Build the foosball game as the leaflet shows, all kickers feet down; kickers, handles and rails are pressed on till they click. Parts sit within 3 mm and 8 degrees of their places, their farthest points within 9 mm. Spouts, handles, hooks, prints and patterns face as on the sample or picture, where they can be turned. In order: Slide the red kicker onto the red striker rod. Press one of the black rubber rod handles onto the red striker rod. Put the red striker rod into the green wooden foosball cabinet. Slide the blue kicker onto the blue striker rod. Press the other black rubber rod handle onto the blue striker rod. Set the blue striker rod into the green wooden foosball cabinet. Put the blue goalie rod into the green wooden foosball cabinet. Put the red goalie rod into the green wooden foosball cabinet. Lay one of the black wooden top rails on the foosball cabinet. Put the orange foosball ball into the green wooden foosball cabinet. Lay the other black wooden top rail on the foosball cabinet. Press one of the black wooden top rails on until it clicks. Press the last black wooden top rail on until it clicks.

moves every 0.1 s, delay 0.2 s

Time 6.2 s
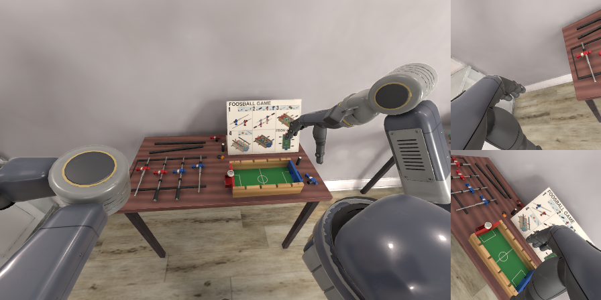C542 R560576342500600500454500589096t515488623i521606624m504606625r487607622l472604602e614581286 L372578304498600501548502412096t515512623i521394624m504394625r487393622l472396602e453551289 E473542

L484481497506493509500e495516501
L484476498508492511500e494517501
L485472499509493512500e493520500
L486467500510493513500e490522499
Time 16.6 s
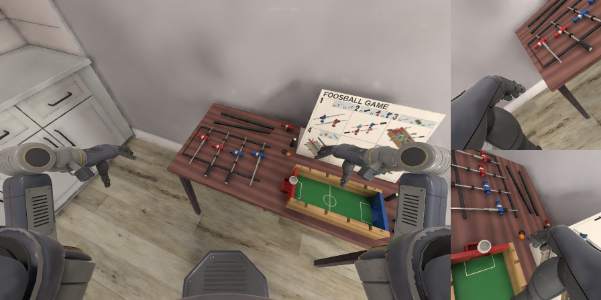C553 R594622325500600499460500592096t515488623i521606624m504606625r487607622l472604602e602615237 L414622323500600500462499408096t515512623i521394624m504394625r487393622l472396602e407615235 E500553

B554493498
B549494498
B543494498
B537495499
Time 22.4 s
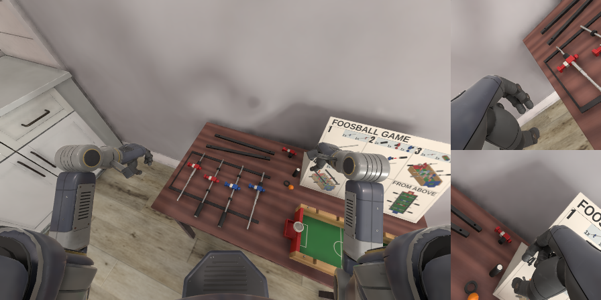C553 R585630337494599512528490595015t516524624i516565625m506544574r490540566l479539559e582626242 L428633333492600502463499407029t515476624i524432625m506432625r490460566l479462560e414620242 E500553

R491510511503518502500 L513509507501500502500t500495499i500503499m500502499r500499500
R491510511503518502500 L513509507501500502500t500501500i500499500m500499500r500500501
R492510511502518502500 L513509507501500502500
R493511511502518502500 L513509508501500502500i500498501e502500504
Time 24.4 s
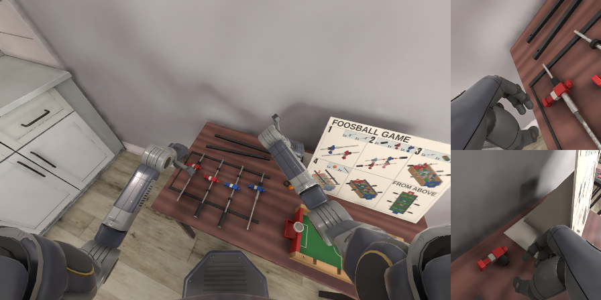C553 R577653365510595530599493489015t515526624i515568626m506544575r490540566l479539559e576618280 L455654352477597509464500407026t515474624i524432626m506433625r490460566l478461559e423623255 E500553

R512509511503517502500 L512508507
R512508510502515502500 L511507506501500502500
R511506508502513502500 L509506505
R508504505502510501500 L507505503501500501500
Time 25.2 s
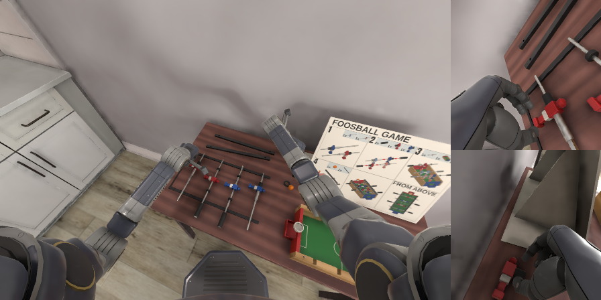C553 R585660373517594530587499451015t515526624i515568626m506544575r490540566l479539559e570608295 L463660357473596511464500407026t515474624i524432626m506433625r490460566l478461559e425622262 E500553

hold
R500505499500500501500 L500504499
R500511499 L500510498500499500500
R499515499 L500514498
R500517499500501500500 L500516499
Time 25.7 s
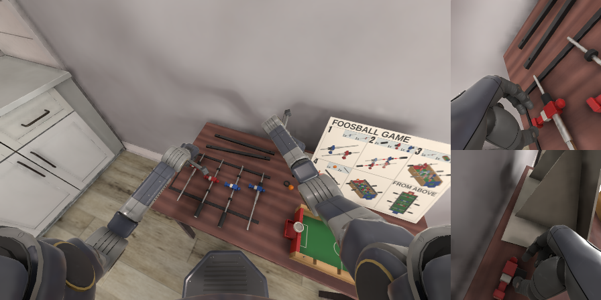C553 R585662373516594530587500451015t515526624i515568626m506544575r490540566l479539559e569608295 L463661357473596511464500407026t515474624i524432626m506433625r490460566l478461559e425622262 E500553

R500514499 L500513499e499500500
R500509499 L500509499
R500504498 L500504499
hold
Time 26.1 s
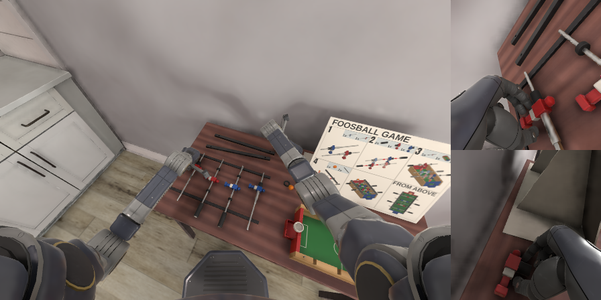C553 R585668373517594530587500451015t515526624i515568626m506544575r490540566l479539559e567607296 L463667357473596510465500406026t515474624i524433626m506433625r490460566l478461559e426623261 E500553

hold
R500501498t500504500i500495499
R500499498i500494500
R500499499500500500500t500505500
R501499499t500504500i500496500 Li501499500
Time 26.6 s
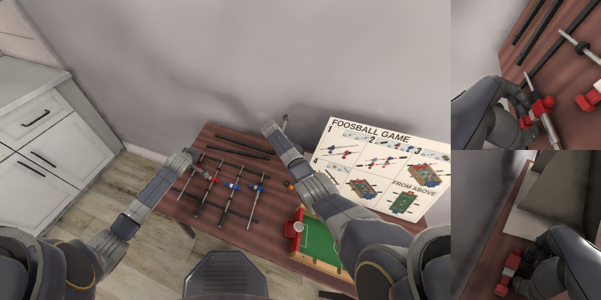C553 R585668374517594530587500451015t515526624i515568626m506544575r490540566l479539559e567607297 L463667358473596511465501406026t515474624i523433625m506433625r490460566l478461559e426623261 E500553

Rt499504500i500494500
Rt499501500i500494500 Li501498500
Rt500503499i501496499m500500499 Lt500497500i500503500m500503500
Rt501508498i501492497m500500497r500500498l500500498 L500500498t500496500m500504500
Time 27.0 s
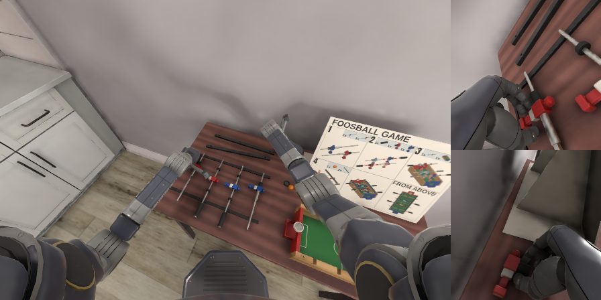C553 R585668373517594530587500451007t515530624i515562626m506544575r490540566l479539559e567607296 L463667357473596511465501406026t515474624i524433625m506433625r490460566l478461559e426623261 E500553

Rt502514496i502489495r500500497 L500498498m500504500
Rm500500497l501500497 L500498499t500497500i500504500m500504500
Rt501515496i502488496m500500497r500500497 Lt500497500i500504500m500504500
Rt501514496m500500497r500500497l501501497 Li500504500m500504500
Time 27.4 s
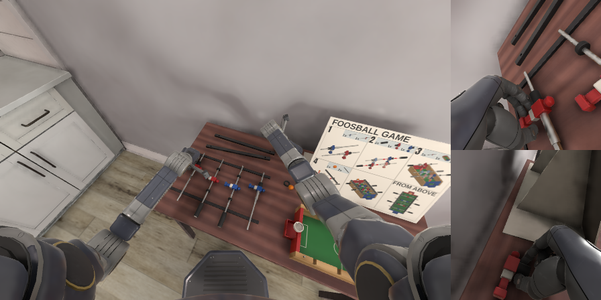C553 R585668373517594530587500451006t515530624i516560625m506544573r490540564l479539558e567607296 L463667357473596511465500406019t515471624i524436625m506437625r490460566l478461559e426623261 E500553

Rt501510498i501492498m500500497 Lt500497500i500504500m500504500
Rt501507498i501493498m500500497r500500498l501499499 Lt500497500i500504500m500505500
Lt500501500i500505500m500499500
Lt500494498i499503499m500503498r500500499
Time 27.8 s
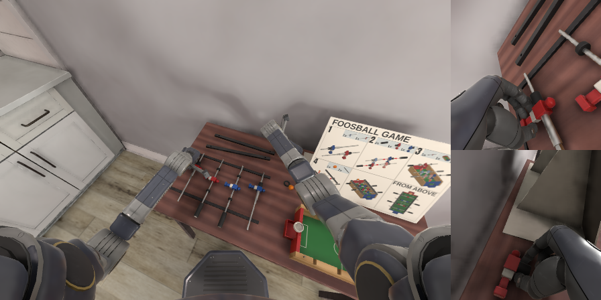C553 R585668373517594530587500451005t515532624i516560625m506544569r491540561l479540555e567608296 L463667357473596510465500406013t515468624i524440625m506441625r490460566l478461559e426623261 E500553

Lt502480493i498508497m499508496r500500497l501500498
Lt504467486i497513494m499515493
Lt505466484i497516493m499515492r500500497l501500497
Lt504470486m499514493r500500497
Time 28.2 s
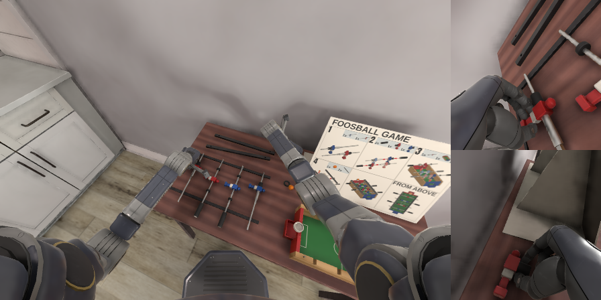C553 R585668373517594530587500451006t515531624i515561626m506544567r491540560l480538555e567608296 L463667357473596510465500406010t515467624i523442625m506443624r490460565l479461559e426623261 E500553

Lt502477491i499513495m499510495r500500497l501500498
Lr500500497l500500498
Lm499509496r500500497l500500498
Ll500500498
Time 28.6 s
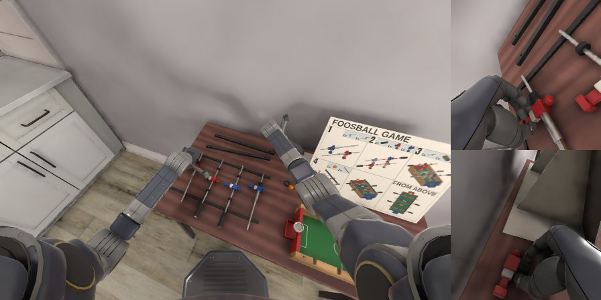C553 R585668373517594530587500451006t515531624i515561626m506544567r491540560l480538555e567608296 L463667357473596510465500406008t515465623i523441625m507444624r490460562l479460556e426623261 E500553

Lr500499497l500499498
hold
Lt503477491l502502501
hold
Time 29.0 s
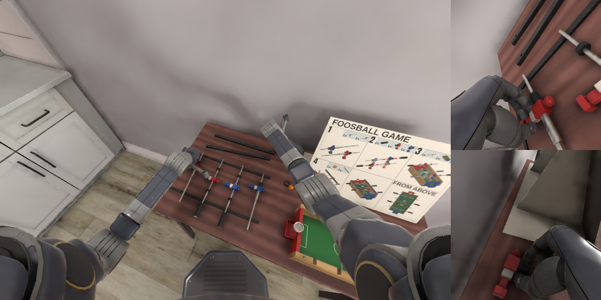C553 R585668373517594530587500451006t515531624i515561626m506544567r491540560l480538555e567608296 L463667357473596510465500406008t515466624i524442625m507444624r490460558l479460553e426623261 E500553

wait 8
R500496499 L500497499
R500493499 L500494499
R500488498 L500488499
R500484498 L500483499
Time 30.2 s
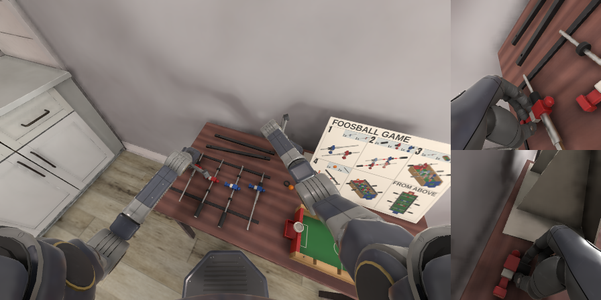C553 R585667373517594530587500451006t515531624i516560625m506544567r491540560l480538555e568608296 L463666357473596510465500406008t515466624i524442625m507444624r490459558l480462554e426623261 E500553

R500484499 L499483499
R500486499 L500486499
R500491499
L500497499
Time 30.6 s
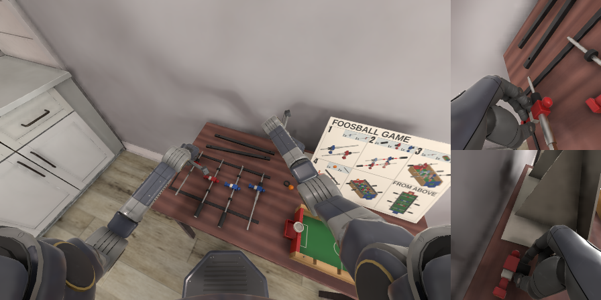C553 R585661373517594530587500451006t515531624i516560625m506544567r491540560l480538555e569608295 L463660357473596510465500406007t513465623i524442625m507445624r490459558l480462554e425622262 E500553

hold
hold
L500502498503500501500
L500504498507501502500
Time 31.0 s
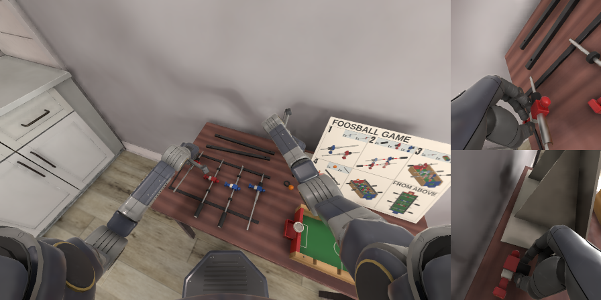C553 R585660373517594530587500451006t515531624i516560625m506544567r491540560l480538555e569608295 L463659357473596510465500406007t513465623i524442625m507445624r490459558l480462554e425622263 E500553

L501507498510501504500
L501508498513501505500
L502509498514501505500e518510471
L502509498514501505500e521508473
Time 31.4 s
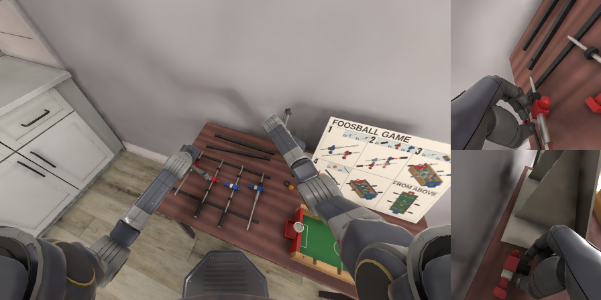C553 R585660373517594530587500451006t515531624i516560625m506544567r491540560l480538555e569608295 L463661357469592522463509407007t513465623i524442625m507444624r490459558l480462554e428624257 E500553

L502509498510501504500
L501508498506501502500
L500507498
L500505499501500500500
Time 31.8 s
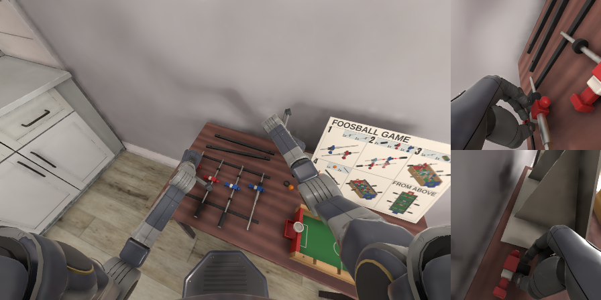C553 R585660373517594530587500451006t515531624i516560625m506544567r491540560l480538555e569608296 L464665358463585538461523411007t513465623i524442625m507445624r490459558l480462554e436628246 E500553

hold
hold
hold
hold
Lt504483494i498510496m499507497l500500501
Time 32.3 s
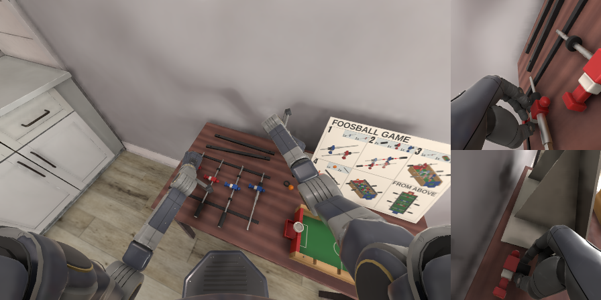C553 R585660373517594530587500451006t515531624i516560625m506544567r491540560l480538555e569608296 L464667358463584539461524411007t513465623i525442625m506444624r490459558l479462554e439629244 E500553

Lt501494498i499503499m500502499l499500500
Lt500501500i500499500m500499500l501500500
Lt500502500i500498500m500498500l501500500
Lt500503500i500497500m500496500l501500500
Lt500504500i500496500m500495500
Lt501507501i500492500m500489501r500500502l500500503
Lt502505501i499493500r500499504
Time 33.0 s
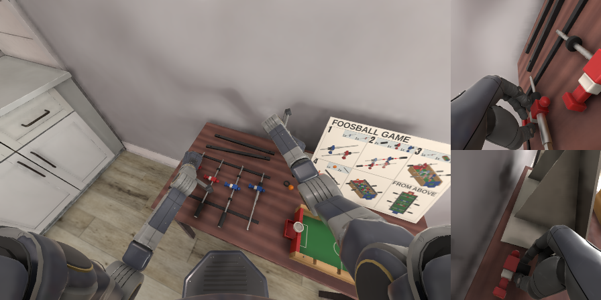C553 R585660373517594530587500451006t515531624i516560625m506544567r491540560l480538555e569608296 L464667358463584539461524411013t512468623i524439626m507442624r490459558l479462554e439629244 E500553

Li499496500m500494501r500500505
Li499500500m500499500
Li500501500l500500501
Lt501500500r500500502
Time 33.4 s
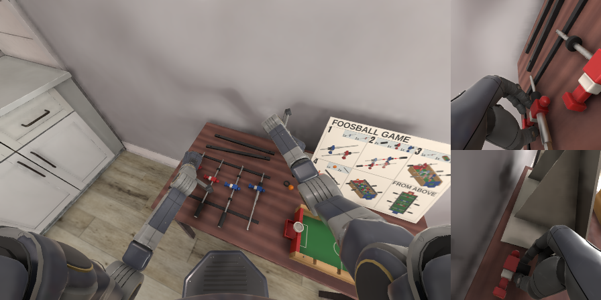C553 R585660373517594530587500451006t515531624i516560625m506544567r491540560l480538555e569608296 L464667358463584539461524411026t514473624i524432626m507432625r490459562l479462557e439629244 E500553

Ll500500501
Lr500500502l500499501
Lr500500502
L499500498l500499501
L498500499497500498500
L498499499494499496500l500500501
L498499500490499494500t501501500
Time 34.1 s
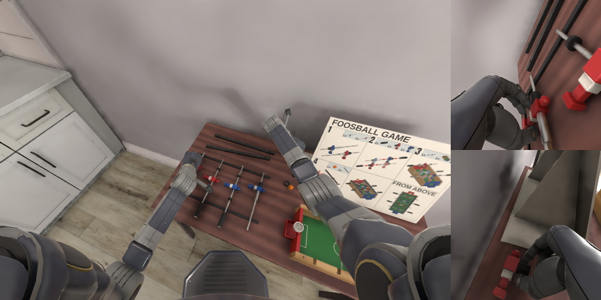C553 R585660373517594530587500451006t515531624i516560625m506544567r491540560l480538555e569608296 L464667358464585538461524411025t514473624i524433626m507433625r491459566l479461559e439629244 E500553

L498499501487499492500
L498499502487499491500
L498499501487499491500
L499500500488500492500
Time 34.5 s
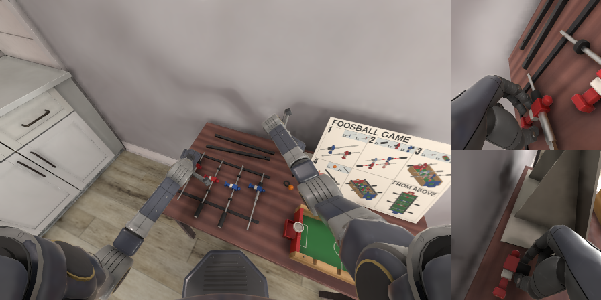C553 R585660373517594530587500451006t515531624i516560625m506544567r491540560l480538555e569608296 L463667358472593524464513407026t515474624i524433626m507433625r491459566l478461559e431626252 E500553

L499500500490500493500
L499501500494499495500
L500502500
L501503499499500500500
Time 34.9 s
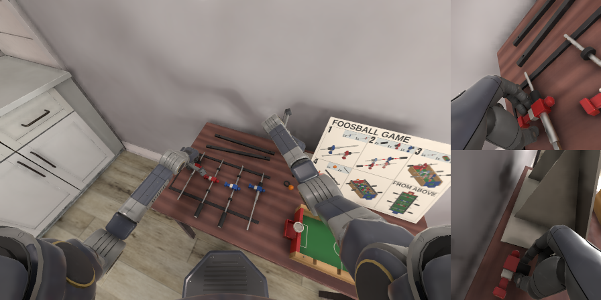C553 R585660373517594530587500451006t515531624i516560625m506544567r491540560l480538555e569608295 L463668358483598508466501406026t515474624i524433626m507433625r491459566l478461560e424622261 E500553

L500502498
hold
hold
L500500498t500496500i501503500m500504500
L500499498i500504500m500505500
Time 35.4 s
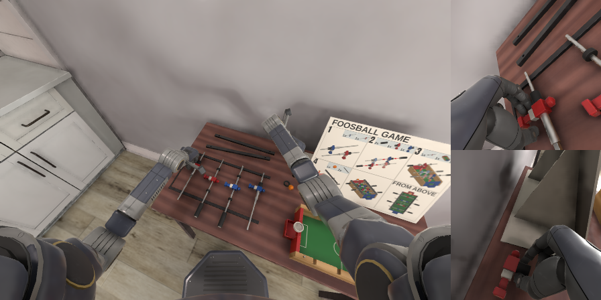C553 R585660373517594530587500451006t515531624i516560625m506544567r491540560l480538555e569608296 L463668358484598506466501406026t515474624i523433625m507433625r491459566l478461560e424621262 E500553

L500499499t500496500i500505500
L500499499t500496500i500505500m500505500
Li500505500m500505500
Lt500497500i500505500m500505500
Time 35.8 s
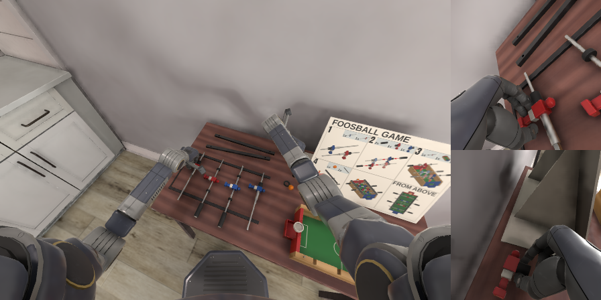C553 R585660373517594530587500451006t515531624i516560625m506544567r491540560l480538555e569608295 L463668358484598506466500406017t515470624i524437625m507437625r491459566l478461560e424621262 E500553

Lt499500500i500501500m500501500
Lt501487496i499506498m499505498r500500499l501499499
Lt503473489i498512495m499511494r500500497l501500497
Lt505465483i497517492m499515491
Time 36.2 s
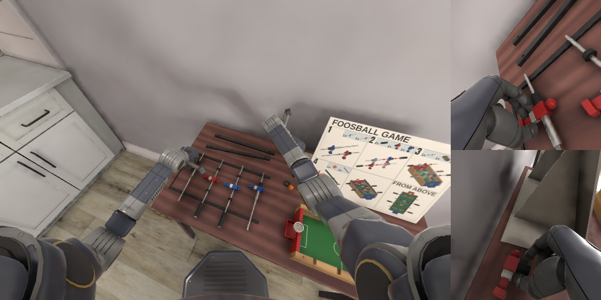C553 R585660373517594530587500451006t515531624i516560625m506544567r491540560l480538555e569608295 L463668358484598506466500406013t515469625i524440626m507441625r491459566l478461559e424621262 E500553

Lt505468484m499514492r499500497l501500497
Lt504474489i497515494m499511495r499500497l501500497
Lt503478491i497513495m498509496
Lr500500497l500500498
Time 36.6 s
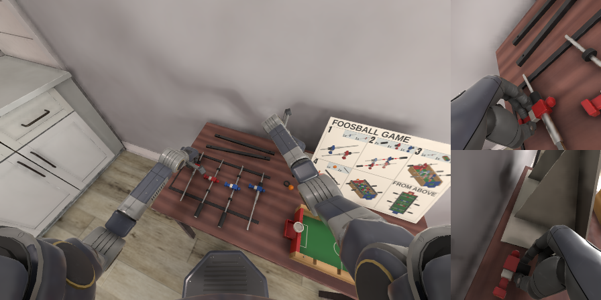C553 R585660373517594530587500451006t515531624i516560625m506544567r491540560l480538555e569608295 L463668358484598506466500406007t515465623i524441625m507443624r490460562l479461556e424621262 E500553

Ll501501500
Ll501501500
hold
Li498514495
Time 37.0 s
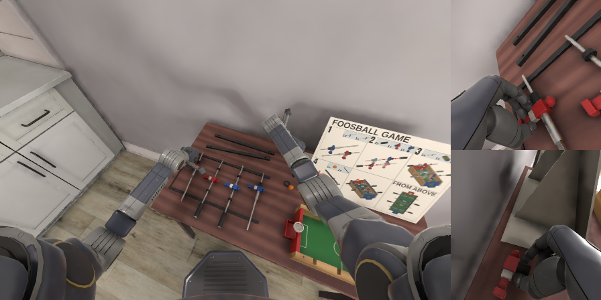C553 R585660373517594530587500451006t515531624i516560625m506544567r491540560l480538555e569608295 L463668358484598506466500406008t515465623i524441625m506443624r490460559l479462554e424621262 E500553

Lr500499499
hold
hold
hold
hold
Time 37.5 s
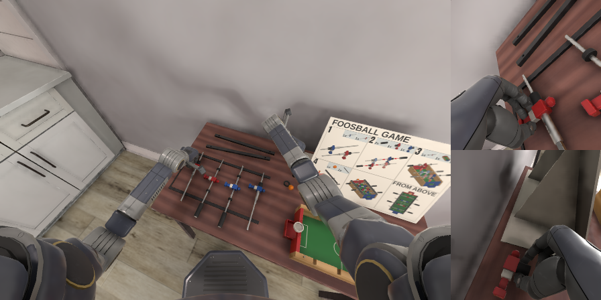C553 R585660373517594530587500451006t515531624i516560625m506544567r491540560l480538555e569608295 L463668358484598506466500406008t515465623i524441625m506443624r490459559l480462554e424621262 E500553

hold
L500497499
L500493499
L500488499
L500483499
L500484499e494495507
L500487499
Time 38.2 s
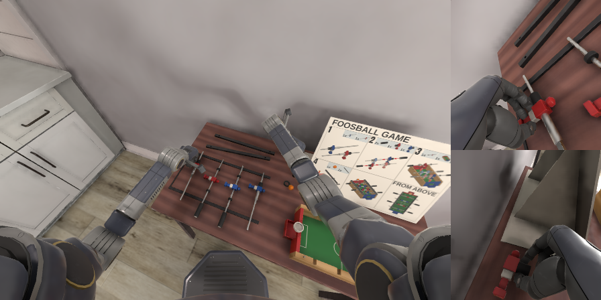C553 R585660373517594530587500451006t515531624i516560625m506544567r491540560l480538555e569608295 L463665358484598506466500406008t515465623i524441625m506443624r490459559l480462554e423621263 E500553

L500492499
hold
hold
hold
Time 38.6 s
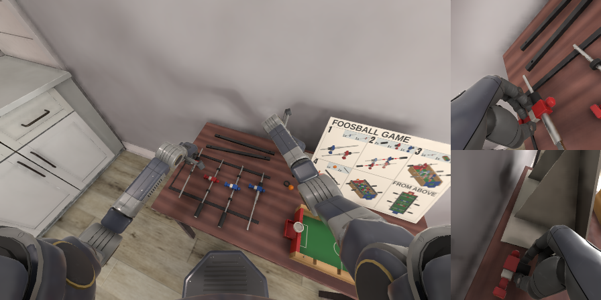C553 R585660373517594530587500451006t515531624i516560625m506544567r491540560l480538555e569608295 L463659358484598506466500406008t515465623i524441625m506443624r490459559l480462554e422620264 E500553

R496498495502500500500
R492495491503499499500e505507491 L500498499
R488491484506498499500 L500497498
R484487477508498499500 L500496498
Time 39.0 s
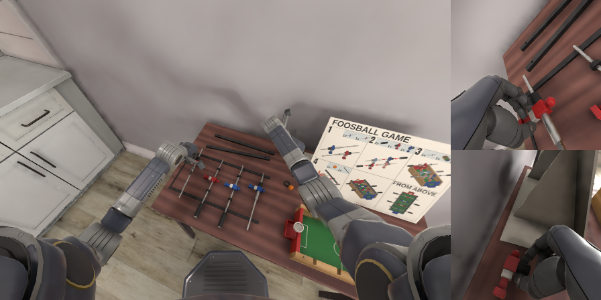C553 R584659372517593531587501451006t515531624i516560625m506544567r491540560l480538555e569609294 L463659358484598506466500406008t515465623i524441625m506443624r490459559l480462554e422620264 E500553

R483482470510498498500 L500495499
R486477466511497498500 L499494499
R494473463511496498500 L500494499
R502471462509495499500 L500494499
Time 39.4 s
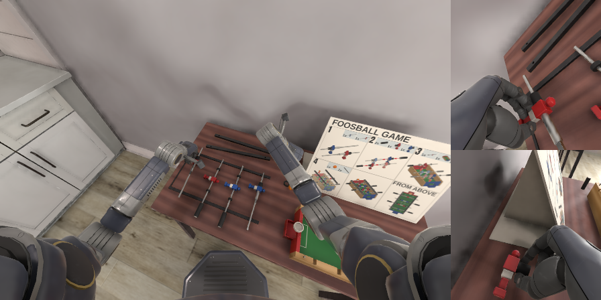C553 R577653362517588544589505454006t515531624i516560625m506544567r491540560l480538555e572617283 L463658358484598506466500406008t515465623i524441625m506443624r490459559l480462554e421620265 E500553

R514471463506496500500 L500494499
R524473466 L500494500
R534478472498499500500e502505478 L500495500
R541483478495501500500e507501489 L500495499
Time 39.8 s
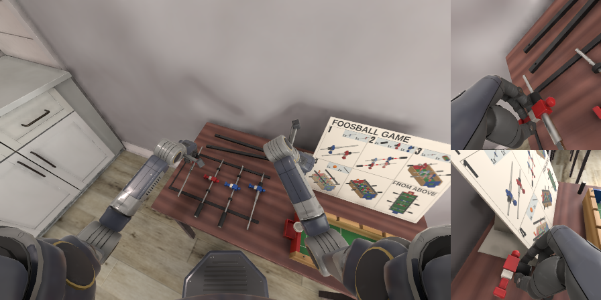C553 R580640346515582555592510461006t515531624i516560625m506544567r491540560l480538555e572626264 L463655358484598506466500406008t515465623i524441625m506443624r490459559l480462554e421619265 E500553

R546489485491503501500e512497501 L500495499
R549495490488505501500e518493511 L500495499
R546499494488505501500 L501495499
R539500497489505501500 L501495499
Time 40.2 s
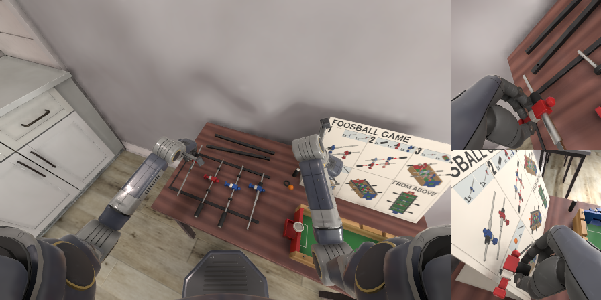C553 R599634338515588546590507458006t515531624i516560625m506544567r491540560l480538555e575627258 L463653358484598506466500406008t515465623i524441625m506443624r490459559l480462554e420619266 E500553

R527501499492504501500 L500496499
R517501499495503500500
R508500499
hold
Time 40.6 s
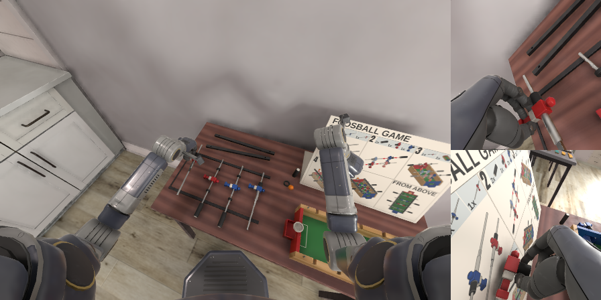C553 R614635336516594531588501452006t514531624i516560625m506544567r491540560l480538555e582623264 L463652358484598506466500406008t515465623i524441625m506443624r490459559l480462554e420618267 E500553

hold
hold
hold
hold
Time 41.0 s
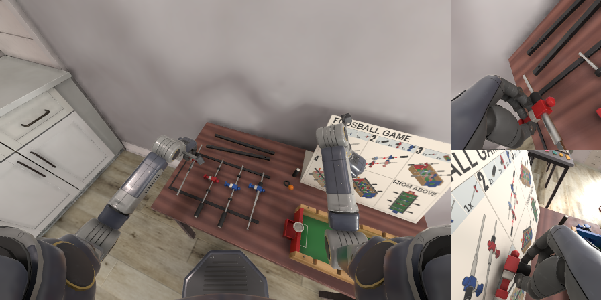C553 R615635336517594530587500451006t515531624i516560625m506544567r491540560l480538555e583622265 L463652358484598506466500406008t515465623i524441625m506443624r490459559l480462554e420618267 E500553

R499500499
hold
hold
hold
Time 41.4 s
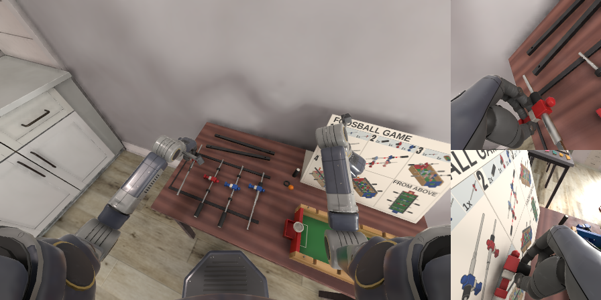C553 R615635336517594530587500451006t515531624i516560625m506544567r491540560l480538555e583622264 L463652358484598506466500406008t515465623i524441625m506443624r490459559l480462554e420618267 E500553

B500498495
B498491482
B496482464
B495475450
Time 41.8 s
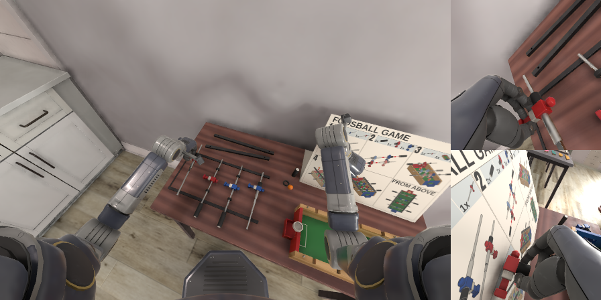C553 R615635336517594530587500451006t515531624i516560625m506544567r491540560l480538555e583622265 L463652358484598506466500406008t515465623i524441625m506443624r490459559l480462554e420618266 E500553

R506501497500500501500 B494472442
R503501498 B494472443
B495476452
B496484467
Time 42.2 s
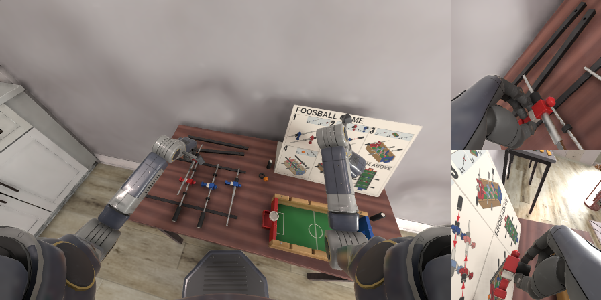C553 R615635336516594530587500451006t515531624i516560625m506544567r491540560l480538555e579622266 L463652358483598506466500406008t515465623i524441625m506443624r490459559l480462554e417618265 E500553

B498494485
hold
hold
hold
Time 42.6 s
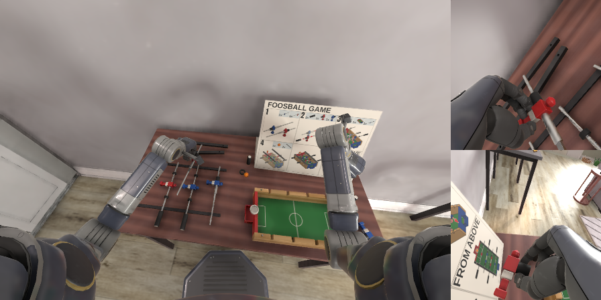C553 R614635336516594530587501451006t515531624i516560625m506544567r491540560l480538555e581622265 L462652358483598506466500406008t515465623i524441625m506443624r490459559l480462554e418618267 E500553

hold
hold
hold
hold
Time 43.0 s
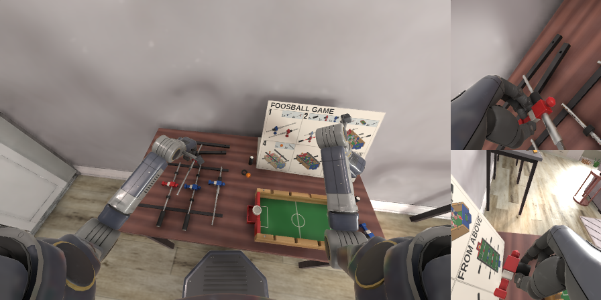C553 R615635336517594530587500451006t515531624i516560625m506544567r491540560l480538555e583622264 L463652358484598506466500406008t515465623i524441625m506443624r490459559l480462554e420618267 E500553

hold
R498498500501498499500 L500499499500502501500
R498496501501496497500 L501497499500504503500
R497494503501493495500 L502495499501506506500
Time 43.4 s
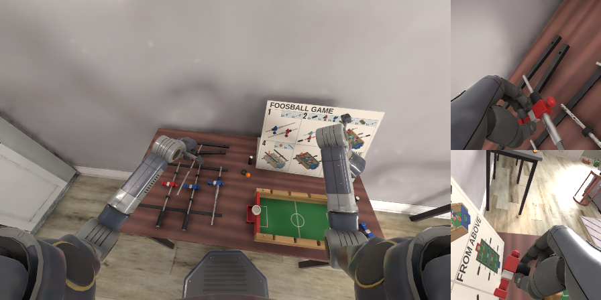C553 R615635336517594530587500451006t515531624i516560625m506544567r491540560l480538555e583622264 L463652358483598506466500406008t515465623i524441625m506443624r490459559l480462554e420618267 E500553

R496492505502490493500 L502495500501508509500
R494490507503488491500 L502494500501510511500
R492489508503486490500 L503493499501512513500
R491489508502486489500 L503494499500513513500
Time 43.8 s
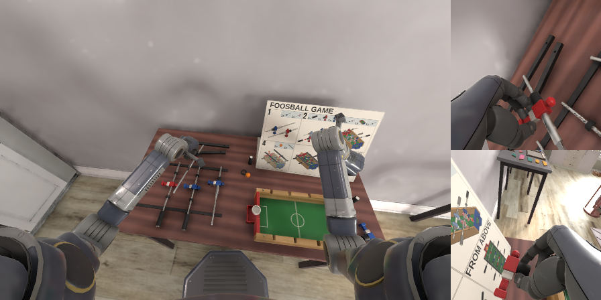C553 R614632339521591535592493462006t515531624i516560625m506544567r491540560l480538555e581623262 L464650358474596509456496410008t515465623i524441625m506443624r490459559l480462554e419617269 E500553

R490489507501486489500 L503494500500513513500
R489489507500485489500 L503494499501513513500
R488489507500485489500 L503494499501513513500
R487489507499486489500 L503494499501513513500
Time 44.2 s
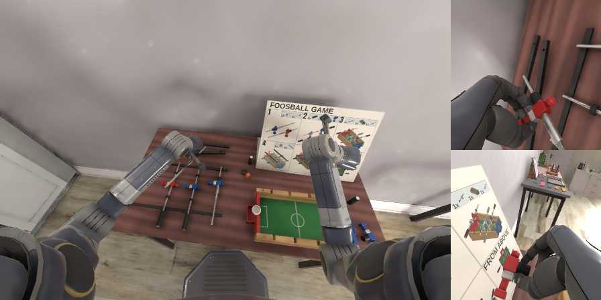C553 R610627343527587542596479483006t515531624i516560625m506544567r491540560l480538555e579625257 L464647359457589516441486420008t515465623i524441625m506443624r490459559l480462554e417612275 E500553

R487489506499486489500e497502491 L502495499501513513500e495487514
R485489506498486489500 L502496499500513513500
R484489506498486488500 L502496499500513513500
R483489506497486488500 L502496499501513513500
